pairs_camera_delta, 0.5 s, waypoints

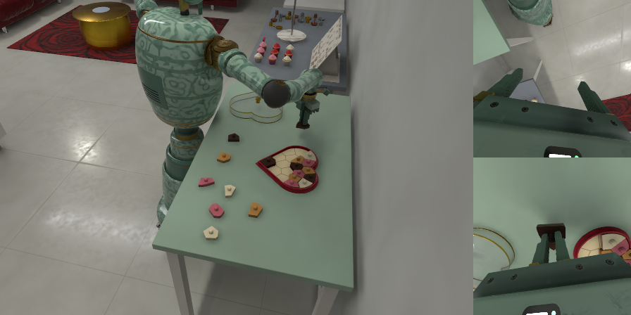R 296 -163 1515, -1 74 67, 51 58 -63, 13. L -228 -774 1784, -1 74 67, -70 -48 52, 110. Base. Camera 1842, 1 -74 -67

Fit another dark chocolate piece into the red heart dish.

R: position x=-11 y=+49 z=-54 rotation rx=-0.9 ry=+31.1 rz=+28.5 grip=-13 | L: position x=+0 y=+0 z=+0 rotation rx=-0.1 ry=+0.0 rz=+0.0 | base forward=+0 left=+0 turn_left=+0.0
